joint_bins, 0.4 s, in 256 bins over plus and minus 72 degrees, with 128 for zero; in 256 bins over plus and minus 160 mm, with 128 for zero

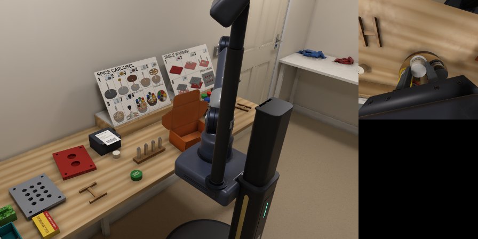R joints 57 54 63 0 64 -85, 365 -474 119, -1 0 -100, -47 88 0, 37. Torso joints 583. Base. Camera -522 916 902, 57 -65 -50, -73 -68 5

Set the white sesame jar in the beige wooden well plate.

128 128 128 128 128 128 120 128 128 128 128
